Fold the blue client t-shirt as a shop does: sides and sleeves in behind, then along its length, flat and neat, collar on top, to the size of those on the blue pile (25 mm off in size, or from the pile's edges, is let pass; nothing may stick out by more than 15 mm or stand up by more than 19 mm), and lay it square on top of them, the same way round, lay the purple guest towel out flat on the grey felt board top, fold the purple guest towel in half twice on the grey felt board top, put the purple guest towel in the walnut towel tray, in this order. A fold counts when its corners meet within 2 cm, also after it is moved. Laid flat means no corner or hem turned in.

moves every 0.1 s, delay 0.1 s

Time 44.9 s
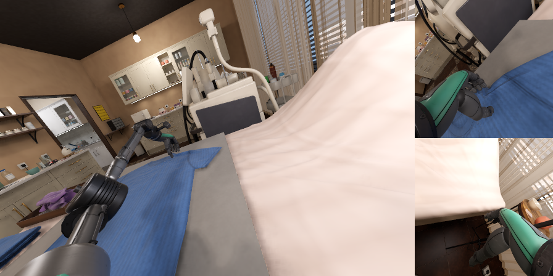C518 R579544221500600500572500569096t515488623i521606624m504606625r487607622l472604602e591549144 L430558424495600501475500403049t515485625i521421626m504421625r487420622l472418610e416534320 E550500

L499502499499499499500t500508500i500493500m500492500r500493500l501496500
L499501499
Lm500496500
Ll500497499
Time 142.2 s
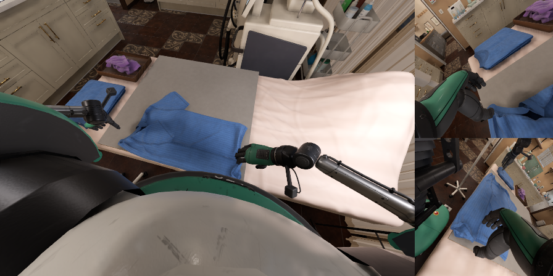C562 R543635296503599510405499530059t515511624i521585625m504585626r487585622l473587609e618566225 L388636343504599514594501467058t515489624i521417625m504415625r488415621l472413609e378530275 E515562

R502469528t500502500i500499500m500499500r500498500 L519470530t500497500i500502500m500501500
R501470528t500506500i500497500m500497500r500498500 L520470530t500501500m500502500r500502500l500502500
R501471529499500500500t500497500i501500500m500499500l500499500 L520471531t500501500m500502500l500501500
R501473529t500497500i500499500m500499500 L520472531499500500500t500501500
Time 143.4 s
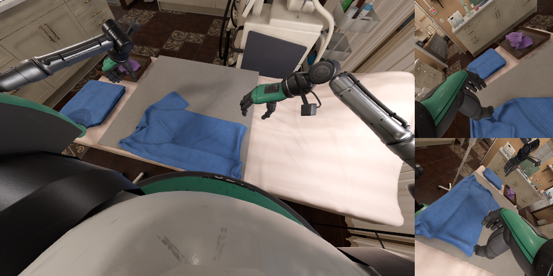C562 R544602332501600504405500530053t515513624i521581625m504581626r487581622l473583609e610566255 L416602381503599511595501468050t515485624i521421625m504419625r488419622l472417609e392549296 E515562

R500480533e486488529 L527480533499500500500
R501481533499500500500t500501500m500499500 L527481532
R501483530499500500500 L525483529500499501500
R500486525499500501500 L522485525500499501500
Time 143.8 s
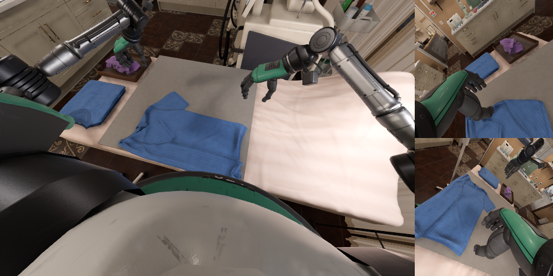C562 R544594346501600502405500530052t515513624i521580625m504580626r487581622l473582609e604562267 L427594395503600509595500469051t515486624i521420625m504420625r488419622l472418609e406551309 E515562

R500489519499500501500 L517488519
R500492513 L511492513
R500495506 L505496506
hold
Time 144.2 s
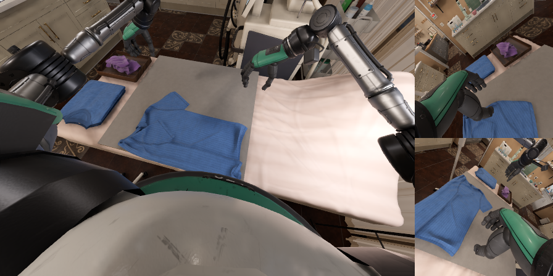C562 R544589354500600500405500530051t515514624i521580625m504579626r487581622l473582609e598558274 L434589403502600508595500470051t515486624i521420625m504420625r488419622l472418609e417550316 E515562

L500499500
hold
hold
hold
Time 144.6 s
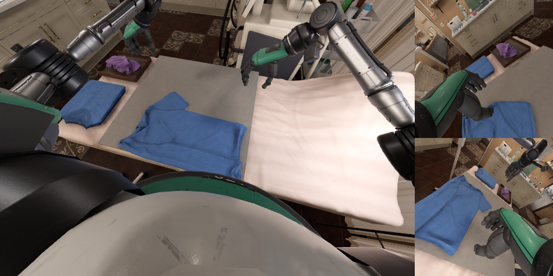C562 R544588355500600500405500530051t515514624i521580625m504579626r487581622l473582609e598558275 L435589404502600509595500470051t515486624i521420625m504420625r488419622l472418609e418550316 E515562

hold
R500501500 L500501499
R500505500e498507501 L500504499e500506500
R500510500e497515501 L500509500e502515500
R500515500e497522501 L500515500e503524500
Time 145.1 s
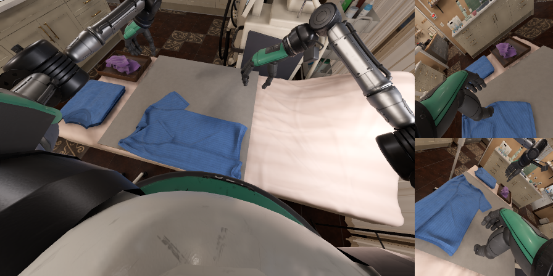C562 R544589355500600500405500530051t515514624i521580625m504579626r487581622l473582609e598558275 L435589404502600509595500470051t515486624i521420625m504420625r488419622l472418609e418549316 E515562

R500517500e497525501 L500519500e503528500
R500522500e497527501 L500523500e503530500
R500525500e498528501 L500525500e503530500
R500524500e499527501 L500524500e503529501
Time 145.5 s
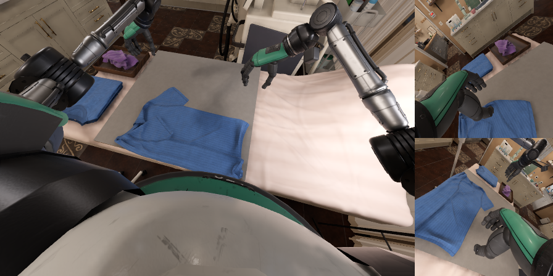C563 R544590354500600500405500530051t515514624i521580625m504579626r487581622l473582609e596560274 L434590403502600509595500470051t515486624i521420625m504420625r488419622l472418609e419552315 E515562

R500521500e499525502 L500521500e502527501
R500518500e500523502 L500518500e501525502
R500519500e500524502 L500519500e501525502
R500519500e501524502 L500520500499500500500e501526502
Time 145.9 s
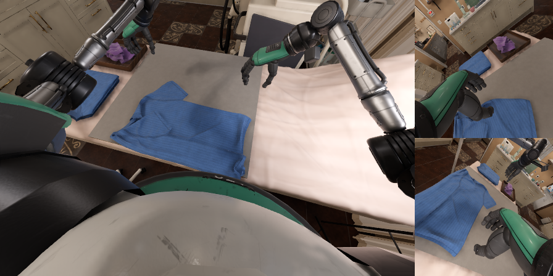C563 R544590353500600500405500530051t515514624i521580625m504579626r487581622l473582609e596562273 L434590402502600509595500470051t515486624i521420625m504420625r488419622l472418609e419555314 E515562

R500521500499500500500e501525502 L501521500e501527502
R500522500e501526502 L501522500e500528502
R500523500e501528502 L500523500e500529501
R500523500e501528501 L500523500e500529501
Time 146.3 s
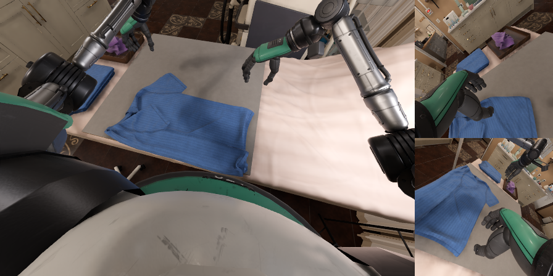C565 R543589350500600499405500530051t515514624i521580625m504579626r487581622l473582609e595563271 L433590399502600508595500470051t515486624i521420625m504420625r488419622l472418609e419556312 E515562

R500522499e501527502 L500521500e500528501
R500520499e502525502 L500520499e500527502
R500520500e502525502 L500521499e500528502
R500520500e502525503 L500521500e500527502
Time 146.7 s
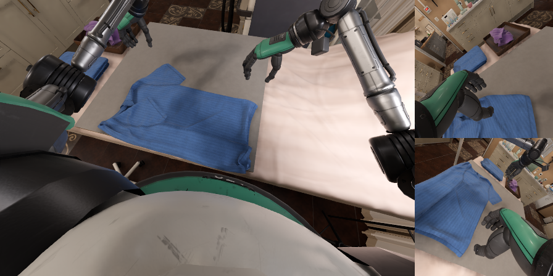C566 R542589347500600499405500530051t515514624i521580625m504579626r487581622l473582609e595564269 L432589396502600508595500470051t515486624i521420625m504420625r488419622l472418609e418558310 E515562

R500521500e502526503 L500521500e500527502
R500521500e502526503 L500520500e500528502
R500521500e502526503 L500521500e501529503
R500520500e503526503 L500520500e501528503
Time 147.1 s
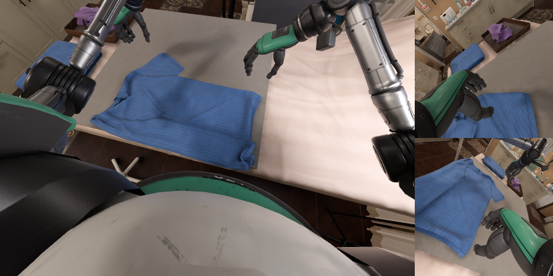C568 R541588344500600499405500530051t515514624i521580625m504579626r487581622l473582609e595565267 L431588393502600508595500470051t515486624i521420625m504420625r488419622l472418609e417560307 E515562

R500520500e503526503 L500520500e500528503
R500520500e502527503 L500521500e501530503
R500520500e502527504 L500520500e501531503
R500519500e503528504 L501520499e502531503
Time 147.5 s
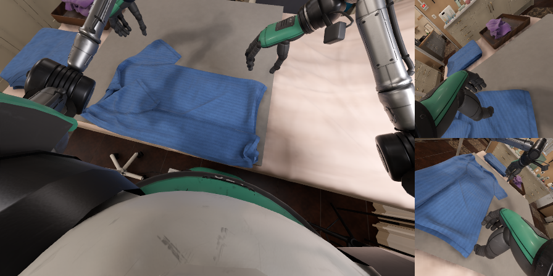C571 R540586340500600499405500530051t515514624i521580625m504579626r487581622l473582609e595566264 L430587389502600508595500470051t515486624i521420625m504420625r488419622l472418609e416562304 E515562

R500517499e503527505 L500517499e502531504
R499513499e503525506 L500513500e503530505
R499508500501500500500e502518504 L500507500501500500500e502521504
Re500509502 Le499508501
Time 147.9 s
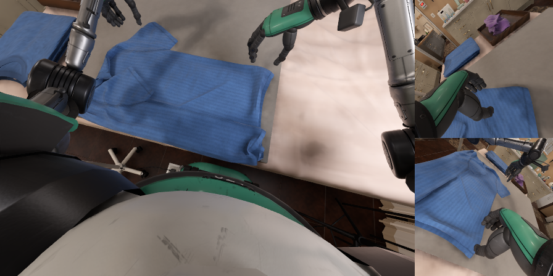C573 R538582335500600499404500529051t515514624i521580625m504579626r487581622l473582609e595566262 L428582384502600508595500470051t515486624i521420625m504420625r488419622l472418609e416564300 E515562

R500498499
R500500498
hold
L500502500
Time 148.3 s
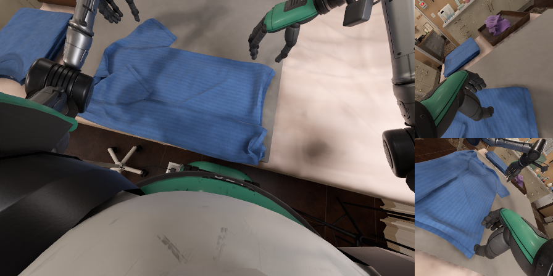C573 R538581335500600500404500529051t515514624i521580625m504579626r487581622l473582609e595567262 L428581383502600509596500470051t515486624i521420625m504420625r488419622l472418609e415565301 E515562

hold
E500487
E500461
E500429
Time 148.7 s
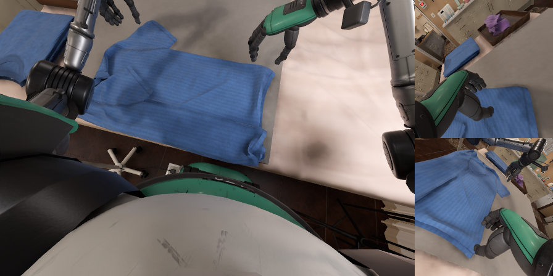C572 R538581335500600500404500529051t515514624i521580625m504579626r487581622l473582609e595568262 L428582383502600509596500470051t515486624i521420625m504420625r488419622l472418609e415565300 E515561

E500408
E500407
E500429
hold
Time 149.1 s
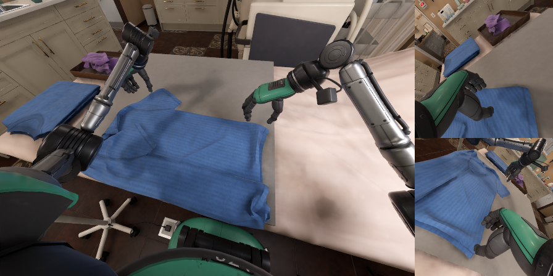C552 R538587329500600500404500529051t515514624i521580625m504579626r487581622l473582609e595573256 L428587377502600509596500470051t515486624i521420625m504420625r488419622l472418609e415570294 E515541

hold
hold
hold
hold
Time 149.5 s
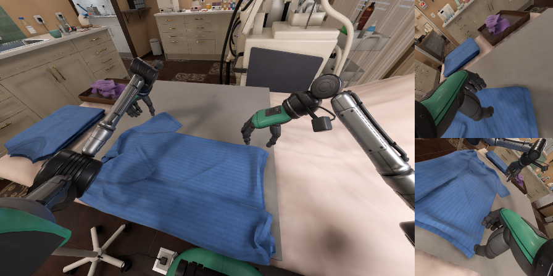C547 R538588328500600500404500529051t515514624i521580625m504579626r487581622l473582609e595574255 L428588376502600509596500470051t515486624i521420625m504420625r488419622l472418609e415572293 E515535

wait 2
R500502500 L502502502
R500504501 L503504505
R501507502 L505506508
R501509502 L507508510499500501500
R502511502 L508511512
